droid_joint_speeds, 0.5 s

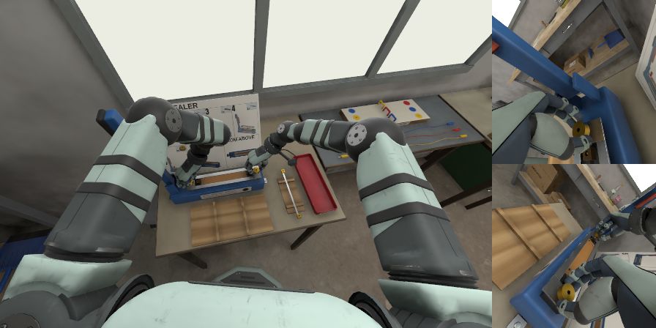R joints 96 2 25 61 -16 -44 -93, 523 -8 106, -1 0 -100, -28 96 1, 21, tips 12 23 104, 20 57 105, 5 57 105, -8 35 47. L joints 101 -3 21 71 64 -46 104, 460 238 106, -1 0 -100, 69 -73 -1, 20, tips 12 -23 104, 20 -56 105, 4 -57 105, -8 -36 46. Torso joints 838. Base. Head 4 57. Camera 126 5 757, 54 4 -84, 7 -100 0

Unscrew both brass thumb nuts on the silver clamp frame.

[0.24, 0.19, 0.32, 1.01, 0.79, 1.84, 1.44, 0.60, 0.001, -0.014, 0.000, -0.001, 0.013, 0.000, 0.000, 0.012, 0.000, 0.000, 0.000, 0.009, 0.37, -0.13, -0.15, 1.11, -0.51, 1.48, -0.81, 0.58, -0.001, 0.020, 0.001, 0.000, -0.011, 0.000, 0.000, -0.012, 0.002, 0.000, 0.002, 0.009, -0.002, 0.000, 0.000, 0.000, 0.00, 0.00]
